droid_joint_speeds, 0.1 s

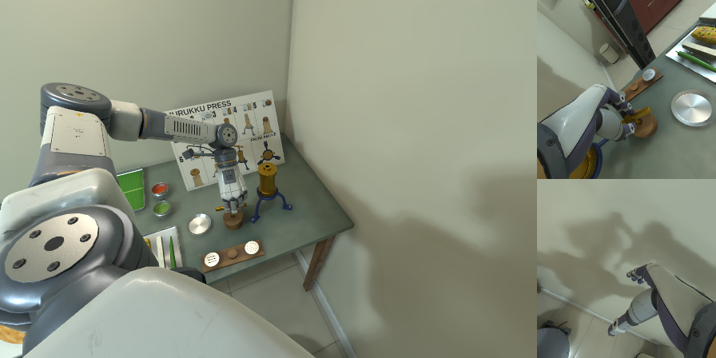R joints 10 138 50 138 -54 85 -84, 290 -200 516, 0 0 -100, 87 -50 0, 96, tips 15 -12 123, 21 106 124, 4 106 125, -13 107 122, -28 104 102. L joints 86 74 -118 91 124 -75 -124, 370 411 93, 0 0 -100, 58 81 0, 12, tips 15 -30 125, 24 -57 126, 6 -58 126, -10 -40 66, -21 -39 59. Torso joints 774. Base. Head 39 47. Camera 112 49 684, 53 42 -74, 62 -78 0

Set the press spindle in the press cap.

[0.01, -0.02, 0.00, 0.01, 0.00, 0.01, 0.00, 0.00, 0.000, 0.000, 0.000, 0.000, 0.000, 0.000, 0.000, 0.000, 0.000, 0.000, 0.000, 0.000, 0.000, 0.000, 0.000, 0.04, 0.03, 0.01, 0.05, -0.02, -0.03, 0.04, 1.00, 0.005, -0.024, -0.010, -0.006, 0.017, -0.001, 0.000, 0.012, -0.005, 0.000, 0.000, 0.000, 0.000, 0.000, 0.000, 0.000, 0.000, 0.000, 0.00, 0.00, 0.00]
